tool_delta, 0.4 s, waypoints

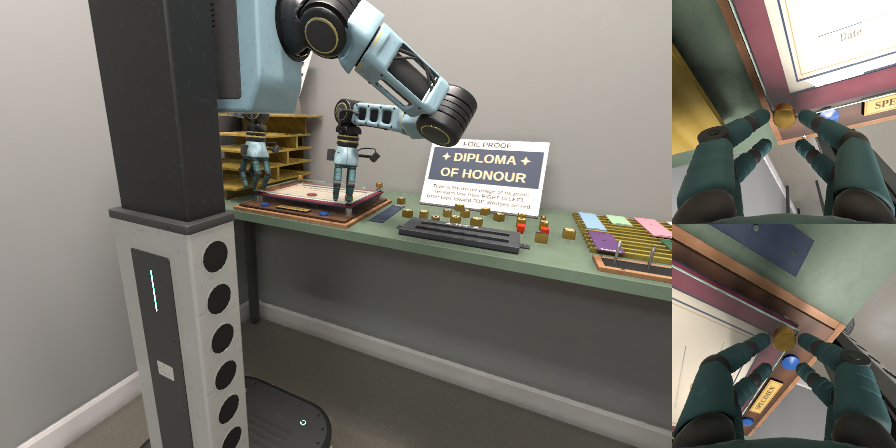R 21 201 959, -8 100 -1, 2 0 -100, 27, tips 19 -22 131, 19 22 131, -19 21 131, -19 -22 131. L -257 201 1098, -6 100 -6, 71 0 -71, 28, tips 19 22 131, 19 -22 131, -19 -22 131, -19 21 131. Base. Camera 1074, 0 29 96, 100 -2 0

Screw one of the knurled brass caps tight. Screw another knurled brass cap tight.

R510516499490500373499t500500500i500500500m500500500r500500500 L509516499490500376501t500500500i500501500m500500500r500500500 B500500500
